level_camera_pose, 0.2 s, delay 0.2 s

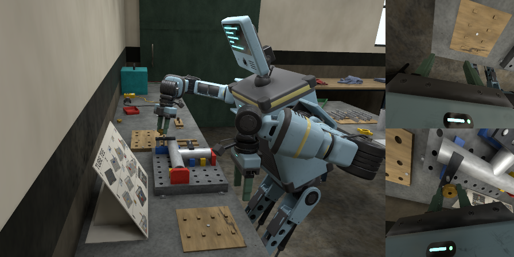R -131 484 1354, -14 98 -15, 73 0 -68, 32. L 155 434 743, 0 100 0, -16 0 99, 69. Base. Camera 649, 1 33 95, 100 -4 0
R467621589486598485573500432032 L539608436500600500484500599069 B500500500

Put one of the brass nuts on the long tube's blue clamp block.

R468622590486598485573500432000
